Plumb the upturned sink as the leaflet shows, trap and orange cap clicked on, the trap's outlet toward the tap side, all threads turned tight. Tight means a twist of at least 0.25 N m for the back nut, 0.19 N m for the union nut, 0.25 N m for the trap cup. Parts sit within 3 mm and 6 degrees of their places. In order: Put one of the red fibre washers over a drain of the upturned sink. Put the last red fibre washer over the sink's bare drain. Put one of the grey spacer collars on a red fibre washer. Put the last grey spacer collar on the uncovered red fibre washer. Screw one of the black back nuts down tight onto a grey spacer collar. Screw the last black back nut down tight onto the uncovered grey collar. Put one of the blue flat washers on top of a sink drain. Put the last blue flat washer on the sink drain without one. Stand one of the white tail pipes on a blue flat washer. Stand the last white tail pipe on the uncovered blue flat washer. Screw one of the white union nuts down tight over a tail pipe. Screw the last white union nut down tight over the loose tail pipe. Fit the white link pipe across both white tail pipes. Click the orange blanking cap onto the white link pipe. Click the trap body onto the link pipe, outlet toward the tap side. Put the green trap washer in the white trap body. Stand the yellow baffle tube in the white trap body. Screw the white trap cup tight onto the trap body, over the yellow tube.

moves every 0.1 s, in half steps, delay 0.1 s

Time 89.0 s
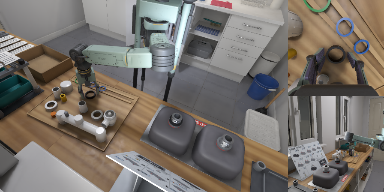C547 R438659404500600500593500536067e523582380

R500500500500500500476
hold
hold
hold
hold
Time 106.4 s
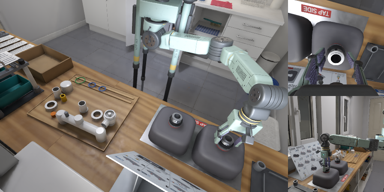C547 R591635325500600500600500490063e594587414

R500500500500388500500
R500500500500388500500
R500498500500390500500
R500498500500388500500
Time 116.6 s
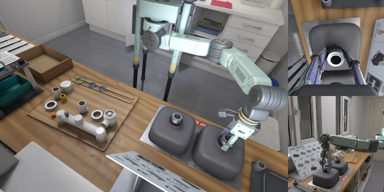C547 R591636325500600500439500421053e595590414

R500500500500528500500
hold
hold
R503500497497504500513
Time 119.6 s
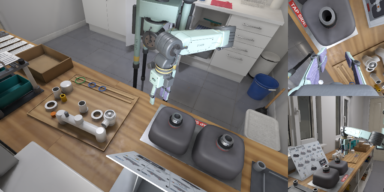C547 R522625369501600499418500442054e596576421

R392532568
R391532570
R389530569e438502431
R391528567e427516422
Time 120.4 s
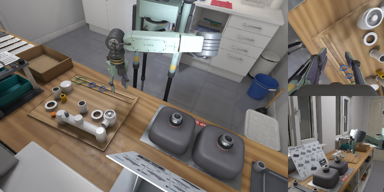C547 R473639400501600499418500442054e562574392

R389528569e369516444
R392526568e366500463
R395524568
R404520560
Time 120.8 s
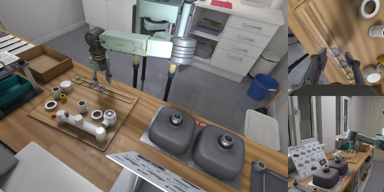C547 R450644415501600500418500442054e534575383

R418518551
R441512536
R463508521
R484504507
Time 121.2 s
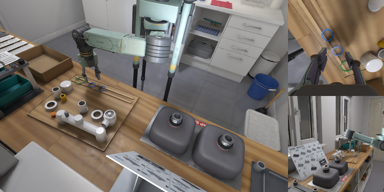C547 R437647423501600500418500442054e516575382

hold
hold
hold
hold
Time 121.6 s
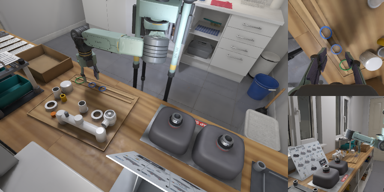C547 R436648423500600500418500442054e516575382

R498512499
R498524499
R500536500
R500542500
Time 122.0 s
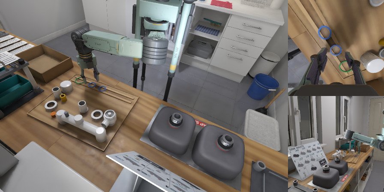C547 R436652423500600500418500442054e515578382

R500536500
R500524500
R501512498
hold
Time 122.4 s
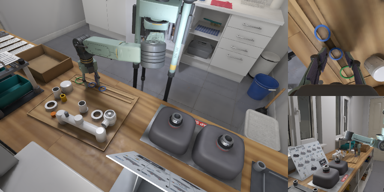C547 R436658423500600500418500442054e514580381

R500500500
R500500500500500500485
hold
hold
hold
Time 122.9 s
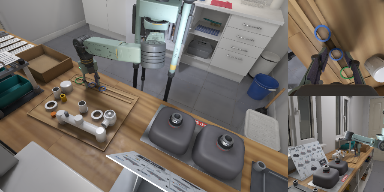C547 R436658423500600500418500442048e514580381

hold
R498502499500500500497
hold
hold
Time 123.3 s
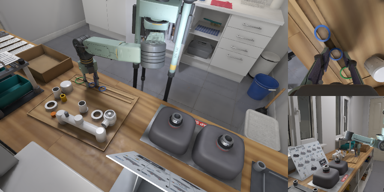C547 R436658423500600500418500442041e514580381

hold
R500490500
R504474498
R515452492
R531434479
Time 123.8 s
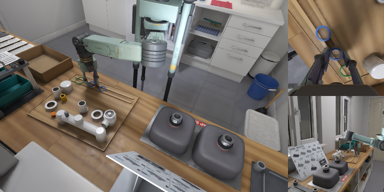C547 R437652422500600500418500442041e517578382

R555430463
R575434448
R590444440
R597452435
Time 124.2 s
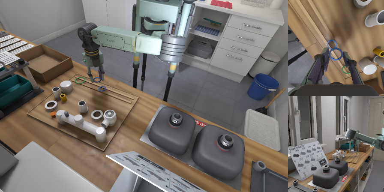C547 R449639414499600500418499442041e531573383

R597462435
R599468432
R604470430
R602474432
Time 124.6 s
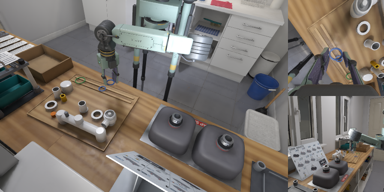C547 R473630398499600500418499442041e563576392

R604476430
R604476430
R602478429
R602480429e564504557
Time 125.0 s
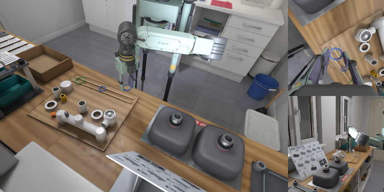C547 R492626386499600500418499442041e578579400

R602480429e555484562
R605480429e547490556
R604484430e538494548
R602490429e529484546
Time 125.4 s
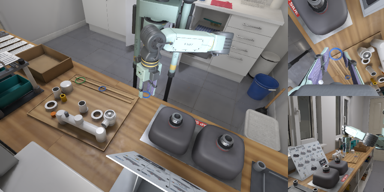C547 R514621371499600500418500442041e590579412

R602496429e523488538
R601504431
R590516437
R571524450
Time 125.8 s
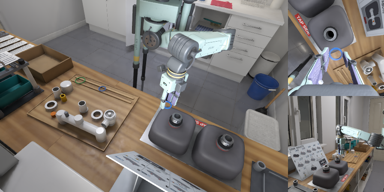C547 R535621356499600500418500442041e596579420

R548524465
R527516481
R511508491
R504504495
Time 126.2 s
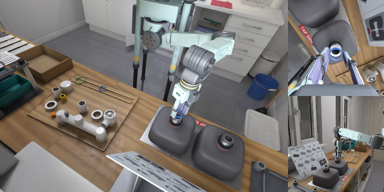C547 R545625350500600500418500442041e598582421

hold
hold
hold
R500506500
R500514500
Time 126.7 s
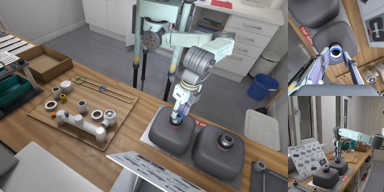C547 R545625350500600500418500442041e598583421

R500516500
R500514500
R500512500
R500510500
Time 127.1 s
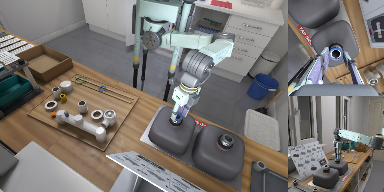C547 R545629350500600500418500442041e598584421

hold
hold
hold
R500502500500500500512
hold
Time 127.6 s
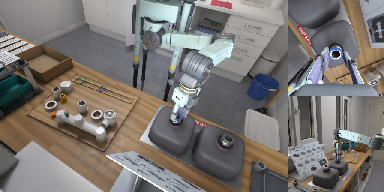C547 R545629350500600500418500442042e598585421

R500502500
hold
hold
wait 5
R500486500
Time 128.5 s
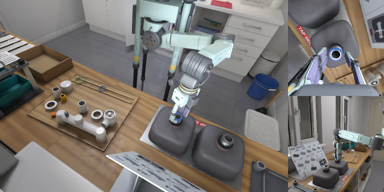C547 R545630350500600500418500442053e598585421

R495470503
R479450516
R457440532500500500503
R429448553500500500503
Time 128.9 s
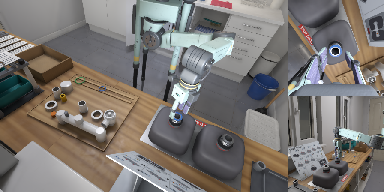C547 R543624351500600500418500442053e597582421

R405468569
R395496574
R393514577
R394530575
